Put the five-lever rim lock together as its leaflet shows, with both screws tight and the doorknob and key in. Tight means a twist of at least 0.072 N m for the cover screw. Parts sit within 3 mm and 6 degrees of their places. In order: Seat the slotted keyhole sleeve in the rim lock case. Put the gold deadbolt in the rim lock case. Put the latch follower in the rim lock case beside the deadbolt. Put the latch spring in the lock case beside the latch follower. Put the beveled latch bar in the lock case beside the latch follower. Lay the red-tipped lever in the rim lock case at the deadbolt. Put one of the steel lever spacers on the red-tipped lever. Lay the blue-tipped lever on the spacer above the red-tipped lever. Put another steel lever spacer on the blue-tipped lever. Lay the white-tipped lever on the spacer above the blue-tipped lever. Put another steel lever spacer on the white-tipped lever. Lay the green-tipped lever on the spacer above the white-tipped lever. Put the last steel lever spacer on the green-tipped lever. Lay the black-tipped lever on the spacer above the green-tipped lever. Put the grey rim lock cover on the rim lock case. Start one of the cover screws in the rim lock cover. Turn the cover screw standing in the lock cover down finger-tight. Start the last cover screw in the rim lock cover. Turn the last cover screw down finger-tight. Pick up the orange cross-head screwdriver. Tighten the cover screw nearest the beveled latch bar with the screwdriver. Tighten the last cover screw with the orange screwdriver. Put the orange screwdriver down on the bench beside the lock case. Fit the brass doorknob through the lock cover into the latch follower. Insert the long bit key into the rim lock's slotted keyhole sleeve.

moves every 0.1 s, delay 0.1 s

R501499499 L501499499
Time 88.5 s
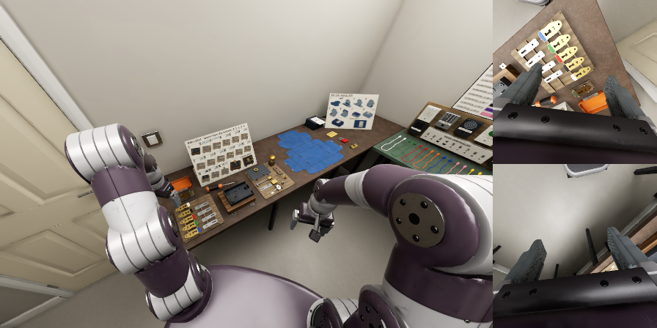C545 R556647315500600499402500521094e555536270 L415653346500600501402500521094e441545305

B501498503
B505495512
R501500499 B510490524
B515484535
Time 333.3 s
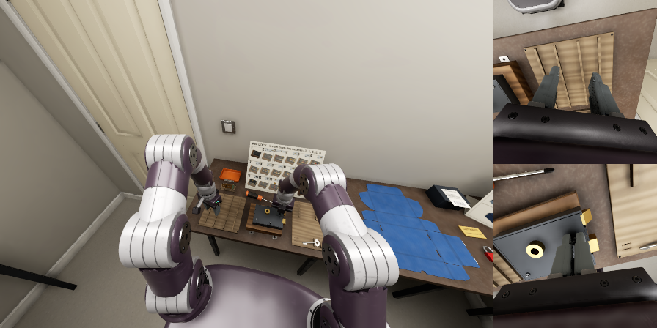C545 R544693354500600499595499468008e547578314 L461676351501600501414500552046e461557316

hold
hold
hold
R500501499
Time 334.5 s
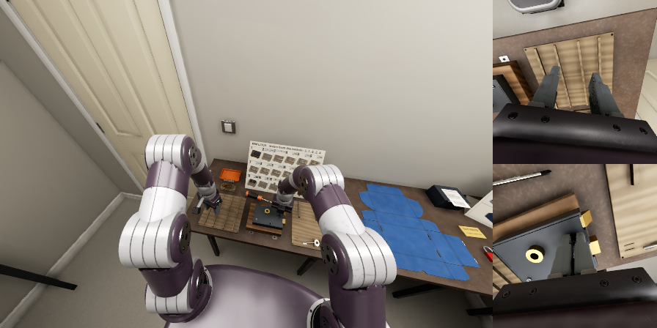C545 R544695354500600499585499448008e547579315 L460676351501600501414500552046e461557316

R500499499500553500500
R500499499501553500500
R500499499501553500500
R500499499500553500500
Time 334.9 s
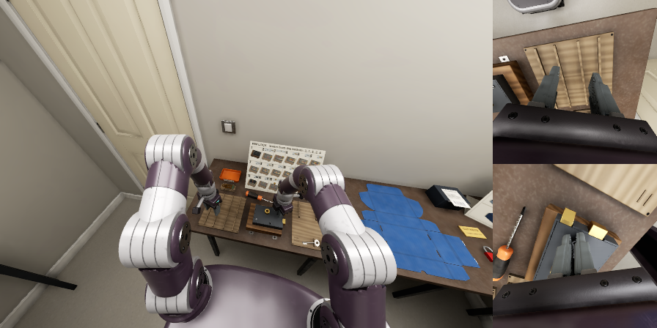C545 R544695354501600499522499402008e547579315 L460676351501600501414500552046e461557316

R500499499500553500500
R500499499500554500500
R500499499500553500500
R500499499500553500500
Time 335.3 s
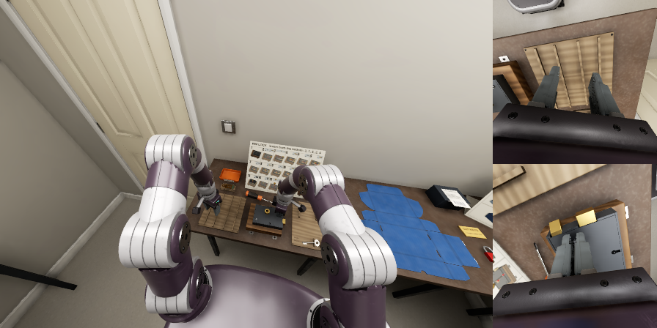C545 R544695354501600499454500411008e547579315 L460676351501600501414500552046e461557316

R500499499500553500500
R500499499500553500500
R500499499501553500500
R500499499501554500500
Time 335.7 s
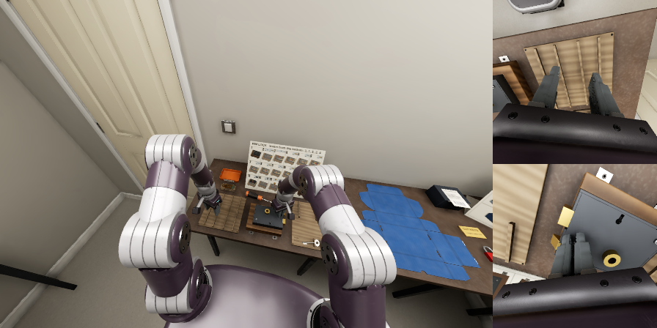C545 R544695354501600499402500481008e547579315 L460676351501600501414500552046e461557316

R500499499500553500500
R500499499500554500500
R500499499500553500500
R500499499501553500500
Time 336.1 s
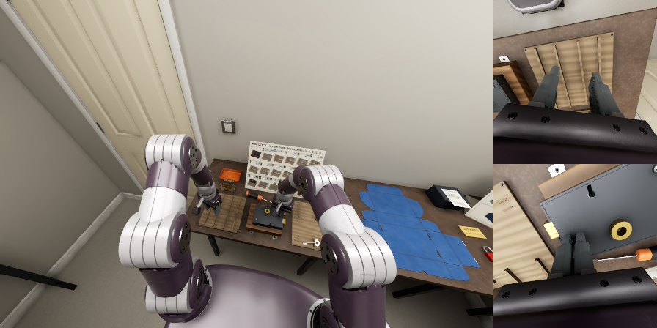C545 R544695354501600498418501557008e547579315 L461676351501600501414500552046e461557316

R500499499501553500500
R500499499500553500500
R500499499500554500500
R500499499500554500500
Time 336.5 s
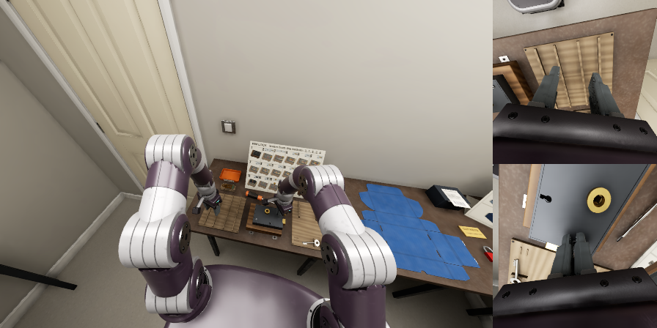C545 R544695354500600498483502599008e547579315 L460676351501600501414500552046e461557316

R500499499501553500500
R500499499501553500500
R500499499500554500500
R500499499500554500500
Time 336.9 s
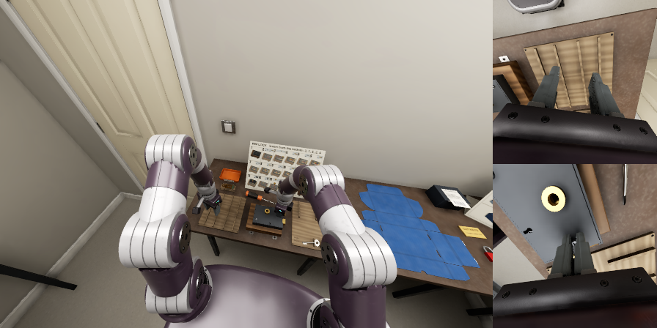C545 R544695354500600499560501580008e547579315 L460676351501600501414500552046e461557316

R500499499500549500500
R500499499500530500500
R500499499500512499500
hold
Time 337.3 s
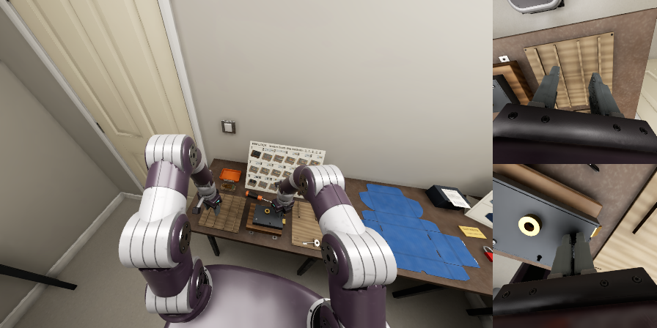C545 R544695354500600499594500535008e547579315 L460676351501600501414500552046e461557316

hold
R500499499500499500514
R500499499500499500507
hold
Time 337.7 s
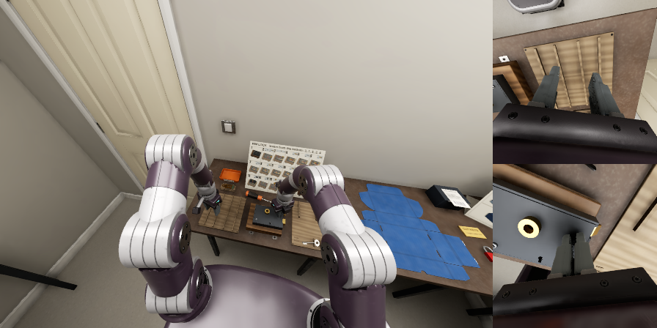C545 R544695354501600499594500535022e547579315 L460676351501600501414500552046e461557316

hold
R500499498500497501500
R500499498500477501500
R501499499500456500500
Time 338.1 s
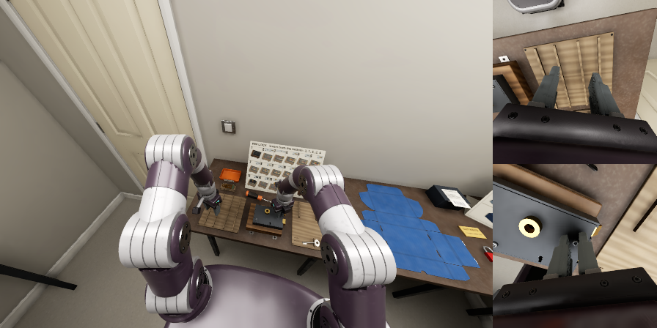C545 R544695354500600498592501540015e547579315 L461676351501600501414500552046e461557316

R501499499500446500500
R500499499500445500500
R500499499500445501500
R501499499500444501500
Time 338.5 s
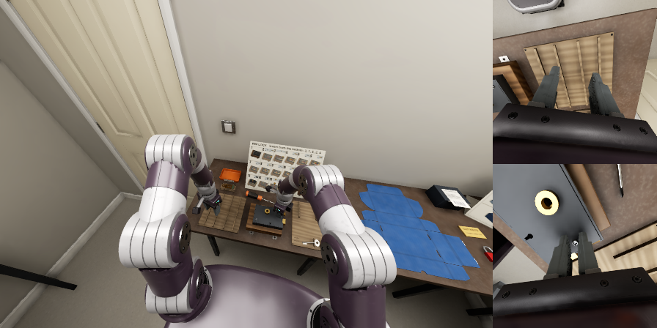C545 R544695354501600499536501593015e547579315 L461676351501600501414500552046e461557316

R501499499500444500500
R500499499500444500500
R500500498500445500500
R501500498500445500500
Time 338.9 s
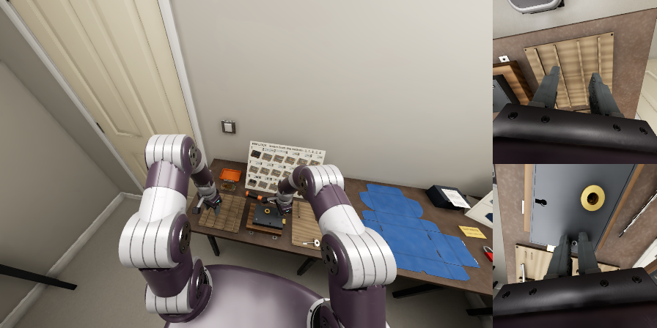C545 R544695354501600499455501589015e547579315 L461676351501600501414500552046e461557316

R501499499500444500500
R501499499499445501500
R500499499499445500500
R500499499500445500500
